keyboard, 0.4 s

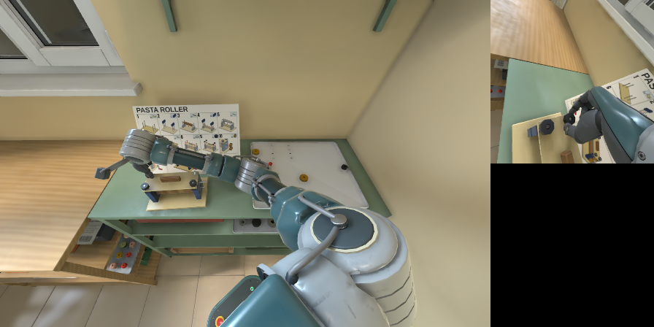R -362 493 360, 2 100 1, -78 0 62, 9, tips 14 30 124, 15 65 125, 6 43 68, -10 40 60, -21 40 54. Base. Head -39 50. Camera 617, 0 77 64, 100 0 0

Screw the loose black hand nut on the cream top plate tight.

> a1 r2 w1 i1 e43 j1 x9 middle 0 0 -1 ring 0 1 -1 little 0 1 -1
